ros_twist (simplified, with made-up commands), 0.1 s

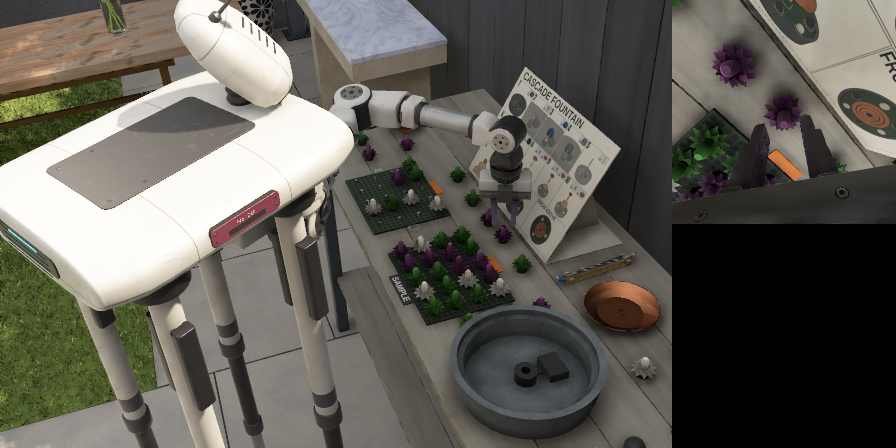R 670 -212 884, -1 0 -100, 54 -84 0, 30. Base. Camera -524 -981 1959, 53 60 -60, 69 -72 -10

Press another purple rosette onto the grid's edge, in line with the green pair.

twist: {linear: {x: 0.002, y: -0.002, z: -0.041}, angular: {x: 0.00, y: 0.00, z: 0.00}}
gripper: {position: 0.030}
cmd_vel: {linear: {x: 0.000, y: 0.000}, angular: {z: 0.00}}
